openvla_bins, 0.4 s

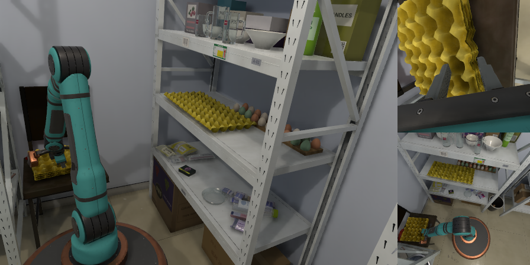R -760 163 1495, -22 55 81, 45 79 -42, 46. Base. Camera 1410, 10 -91 -39

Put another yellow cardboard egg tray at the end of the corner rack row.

121 145 153 128 128 128 107 128 128 128
